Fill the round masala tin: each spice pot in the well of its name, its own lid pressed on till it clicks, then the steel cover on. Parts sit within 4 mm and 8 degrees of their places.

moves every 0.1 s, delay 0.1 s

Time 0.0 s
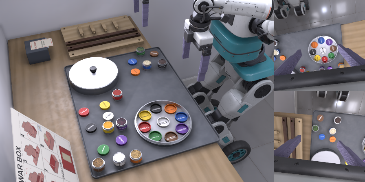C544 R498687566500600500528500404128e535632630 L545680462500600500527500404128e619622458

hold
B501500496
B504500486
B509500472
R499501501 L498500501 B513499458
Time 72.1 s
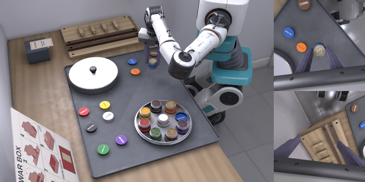C544 R488687634500600500474500403128e553633670 L514726523499600501596501471044e539672453

L521500450499497499500
L520500450499497500500
Re501500500 L520500450499497500500e566510486
L520500450499496499500
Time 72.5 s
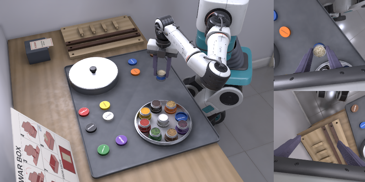C544 R489688634500600500474500403128e553633670 L523726501499600501597501475044e569675443

L520500451499496499500
L520501450499497500500e562500505
L520500450500497500500e561488510
L520500451499497500500e554479515
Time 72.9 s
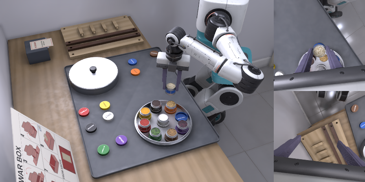C544 R489687634500600500474500403128e553633670 L532727479500600501598500480044e597675445

L519502452499497500500
L517504456499497500500
L512505468499497500500
L508505481
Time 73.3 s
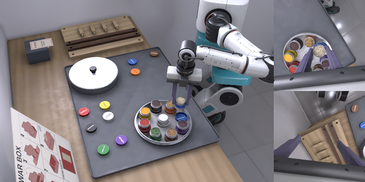C544 R489687634500600500474500403128e553633670 L539728460500600501599501485044e613672451

L503503492
L500501498
hold
L500500500
L500502500
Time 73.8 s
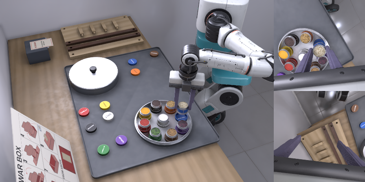C544 R488687634500600500474500403128e553633670 L540729458500600500599500485044e614672451

L499510500
L499517500
L499518500
L500516500e500506500
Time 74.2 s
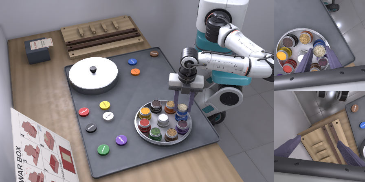C544 R488687634500600500474500403128e553633670 L540734458500600500599500485044e614672451

L500512500e500506500
L500509500e500502500
L500507500e500500500
L500507500
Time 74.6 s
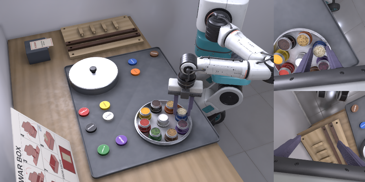C544 R488687634500600500475500403128e553632671 L540740458500600500599500485044e614673451

hold
hold
hold
L500502500500499500514
hold
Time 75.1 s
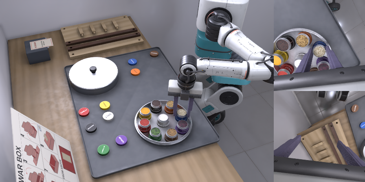C544 R489688634500600500474500403128e553632671 L540740458500600500599500486044e614673451

L500502500500500500500
hold
hold
hold
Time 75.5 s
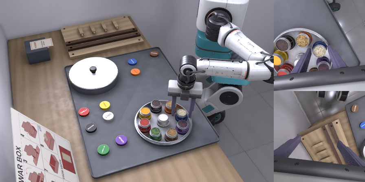C544 R488688634500600500474500403128e553632671 L540741458500600500599500486058e614673451

L500496500
L500489500
L499481500
L498475501
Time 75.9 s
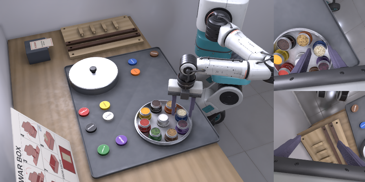C544 R488687634500600500474500403128e553632671 L540737458500600500599500486058e614673451

L489477502
L476487505e473500487
Re500503499 L463496508e459500484
L453500510e447497484
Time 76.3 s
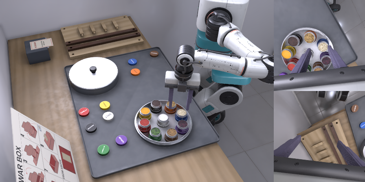C544 R489687634500600500474500403128e553633670 L532729460500600500599500486058e603671446

L448500512e442499487
L446499513e442502491
L446500513e444504496
L446500512
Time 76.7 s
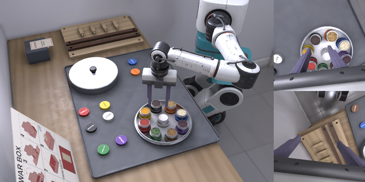C544 R488687634500600500474500403128e553633670 L509729465501600500599499486058e576672443

L446501512
L446500512
L446500512
L446500511
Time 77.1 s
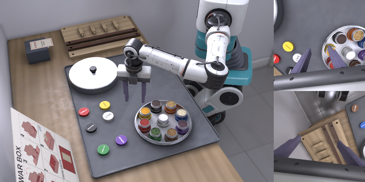C544 R488687634500600500474500403128e553633670 L485729471501600500599499486058e551674448

L448503511
L450507510
L458510508e466500521
L471511505e480499515
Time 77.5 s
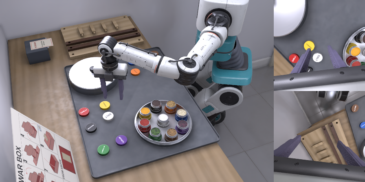C544 R488687634500600500474500403128e553633670 L462732477501600501599499486058e532676458

L485508501e489501508
L495504499e498503502
L499501499e501501499
hold
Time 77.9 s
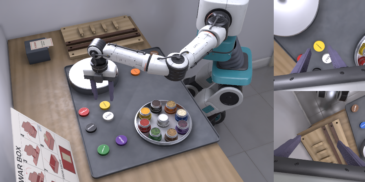C544 R488687634500600500474500403128e553633670 L456735478500600500599500486058e529677461

hold
L500510500
L500521500
L500524500
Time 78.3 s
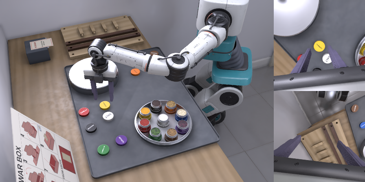C544 R489687634500600500474500403128e553633670 L456738478500600500599500486058e529678460

L500520500
L500514500
L500509500500500500460
L500505500500500500460
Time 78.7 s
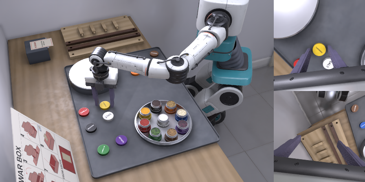C544 R488687634500600500474500403128e553633670 L456745478500600500599500486058e529680460

L500502500500500500460
L500501500500500500460
L500500500500500500490
L500500500500500500490
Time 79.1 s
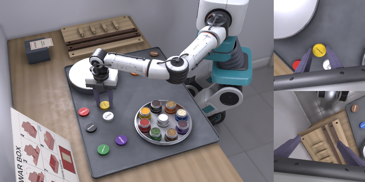C544 R488687634500600500474500403128e553633670 L456746478500600500599500486046e529680460

L500500500500500500490
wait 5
L500493500
L501484500
L505475498
L512471496
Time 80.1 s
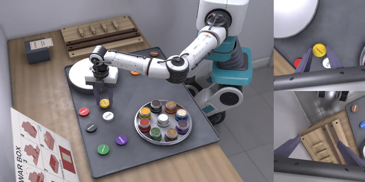C544 R488688634500600500474500403128e553633670 L457740477500600500599500486046e530679459

L524472491
L535477487
L542487484
L546496483
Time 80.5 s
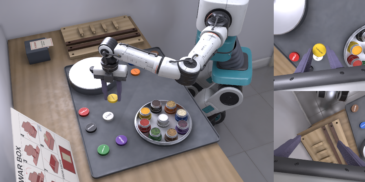C544 R489687634500600500474500403128e553633670 L471730472499600500599501486046e543676451

L547501483
L547502483
L545503484
L541505485e542495492
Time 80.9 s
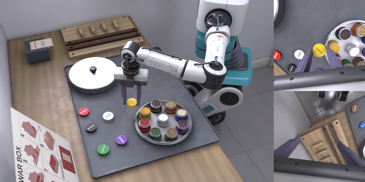C544 R489687634500600500474500403128e553633670 L492731464499600500599501486046e564672444

L530506489e530499496
L517505494
L508503497
hold
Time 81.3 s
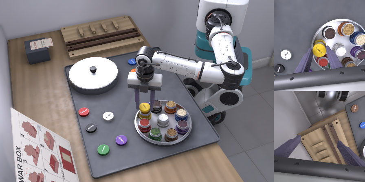C544 R488688634500600500474500403128e553633670 L501733461500600500599500486046e574672443

hold
hold
L499506501
L499512501
L500512500
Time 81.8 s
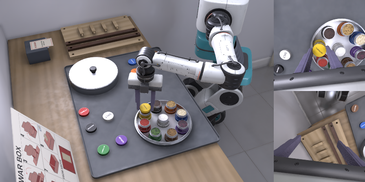C544 R489687634500600500474500403128e553633670 L501735461500600500599500486046e574672443

L500508500
L500504500
L500502500
hold
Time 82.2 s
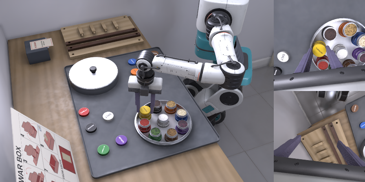C544 R489687634500600500474500403128e553633670 L501737461500600500599500486046e574672443

hold
L500502500500500500512
hold
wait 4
L500496500
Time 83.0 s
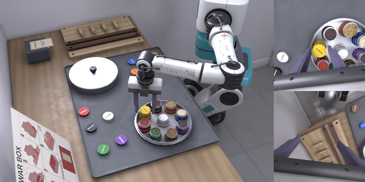C544 R488687634500600500474500403128e553633670 L501738461500600500599500486058e574672443

L501489499
L501488500500500500466
L500493500
hold
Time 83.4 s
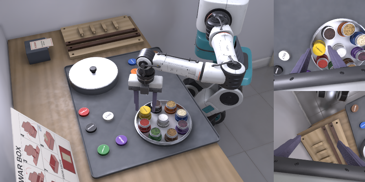C544 R489687634500600500474500403128e553633670 L501734461500600500599500486058e574672443

hold
hold
hold
L500502500
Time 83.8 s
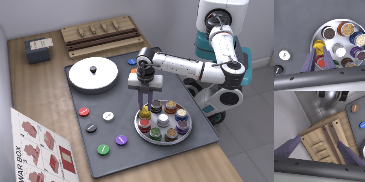C544 R489687634500600500474500403128e553633670 L501734461500600500599500486024e574672443

L500506500
L500509500
L500509500
L500513500
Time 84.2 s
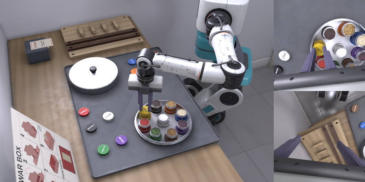C544 R489687634500600500474500403128e553633670 L501735461500600500599500486024e574671443

L500517500
L500517499
hold
hold
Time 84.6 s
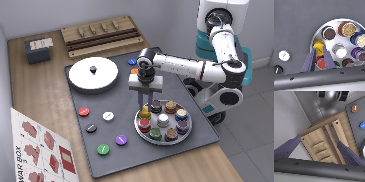C544 R489687635500600500474500403128e553633670 L501735461499600500599501486024e574671443

L500518500
hold
L500513500501500499534
L500506499
L499498499500501500500
L497491499
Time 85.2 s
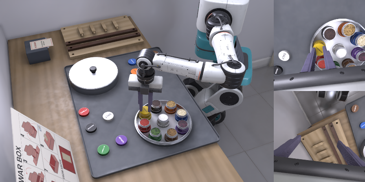C544 R489688634500600500474500403128e553633670 L501735461500600500599500486024e574671443

L490488497499505501500
L478493494498511501500
L465499490497515500500
L454500487497516501500
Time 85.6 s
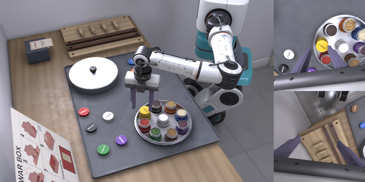C544 R489687634500600500474500403128e553633670 L494732459499600498597500474058e565672444

L449500486497517501500
L448500486496517502500
L448500486496517503500
L447500485496517503500
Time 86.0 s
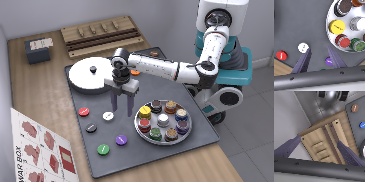C544 R488687634500600500474500403128e553633670 L472732453497600494587500450058e545676450

L448501485497517503500e457501523
L450503487497517503500e459498526
L459505489496515503500e466498524
L472505492497512503500
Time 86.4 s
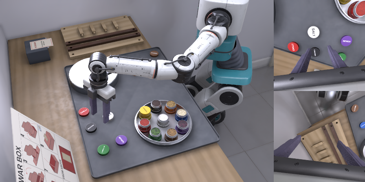C544 R488688634500600500474500403128e553633670 L448733447492599492569500428058e527676462

L484503494498508502500
hold
hold
hold
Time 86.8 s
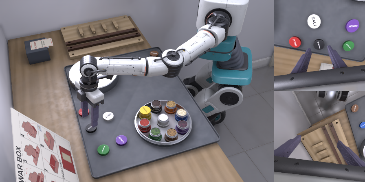C544 R488687634500600500474500403128e553633670 L444734446490599492564500423058e524676464

L499511500
L499522500500500501500
L499524499
L500521499
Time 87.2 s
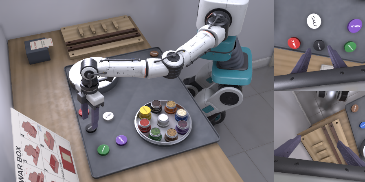C544 R488687634500600500474500403128e553633670 L444740445489599491564500423058e525678464

L499515501
L499509501500500500460
L500505500500500500460
L500503500500500500460
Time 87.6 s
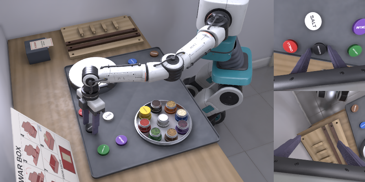C544 R488687634500600500474500403128e553633670 L444746445489599491564500423058e525680464

hold
L500500500500500500460
L501500500500500500490
L501500499500500500490
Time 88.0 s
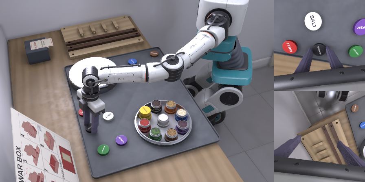C544 R488687634500600500474500403128e553633670 L444746445489599491564500423046e525680464

L500500500500500500490
hold
hold
hold
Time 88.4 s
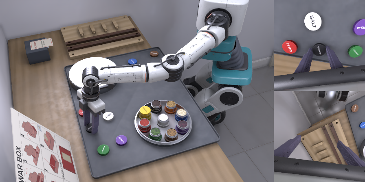C544 R488687634500600500474500403128e553633670 L444746445489599491564500423046e525680464

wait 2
L500492500
L501483500
L506475501
L512471504
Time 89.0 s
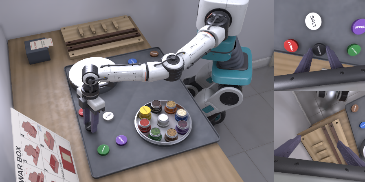C544 R488687634500600500474500403128e553633670 L444741446489599491564500423046e526678463

L525473509
L537478514
L545488517
L549497519
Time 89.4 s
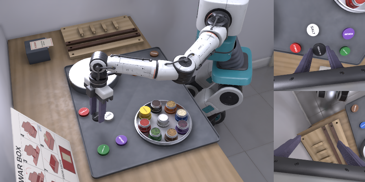C544 R489687634500600500474500403128e553633670 L459730451488599490564500423046e541676452

L550501519
L550501519
L550501519
L550501519e538495491
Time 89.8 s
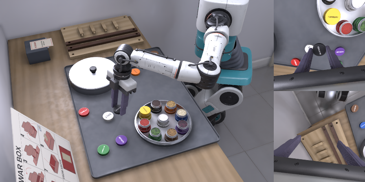C544 R489687634500600500474500403128e553633670 L479730458488599490564500423046e561673445

L550501520e539498494
L549502519e540499496
L547504518e537497499
L543505517
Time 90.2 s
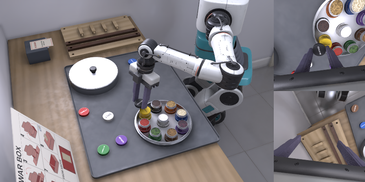C544 R489687634500600500474500403128e553633670 L503731467488599490564500423046e579671443

L532506513
L520506508
L509504504
hold
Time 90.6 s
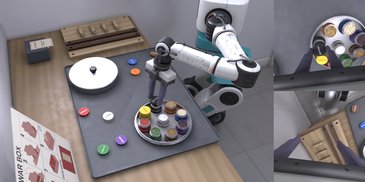C544 R489687634500600500474500403128e553633670 L513733471489599491564500423046e587670443

hold
hold
hold
L500506499
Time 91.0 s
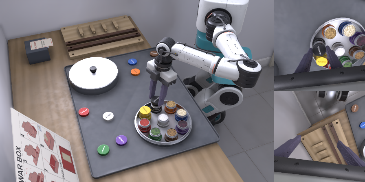C544 R489687634500600500474500403128e553633670 L513733471489599491564500423046e587670443

L499511499
L499511499
L500509500
hold
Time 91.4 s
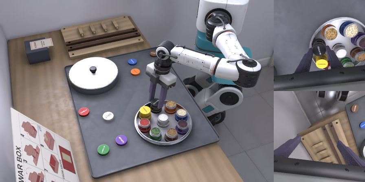C544 R489687634500600500474500403128e553633670 L513737471489599491564500423046e587670443

hold
hold
L500502500500500500512
hold
hold
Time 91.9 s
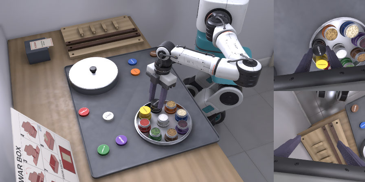C544 R489687634500600500474500403128e553633670 L513737471489599491564500423048e588670443

L500502500
hold
hold
L501496500503500496500
L502490501507500491500
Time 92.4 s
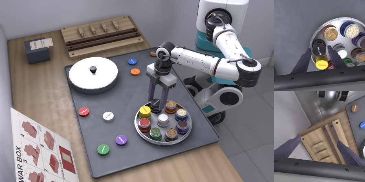C544 R489687634500600500474500403128e553633670 L513737471490599492564500423058e587670443

L501489502508500491500
L501494501504500495500
L500498500
hold
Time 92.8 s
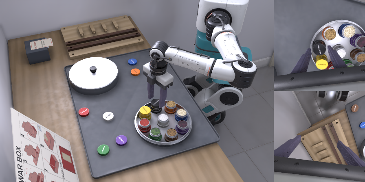C544 R488687634500600500474500403128e553633670 L513734471500600500564500423058e583670443

L500500500500500500466
hold
hold
hold
hold
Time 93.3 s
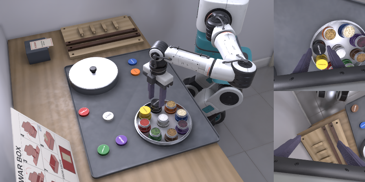C544 R489687634500600500474500403128e553633670 L513734471500600500564500423031e583670443

hold
L500502500
L500506500
L500508500
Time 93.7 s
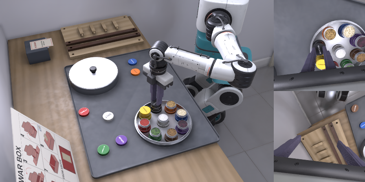C544 R489687634500600500474500403128e553633670 L513734471500600500564500423024e583670443

L500510500
L500514500
L500517500
L500518500
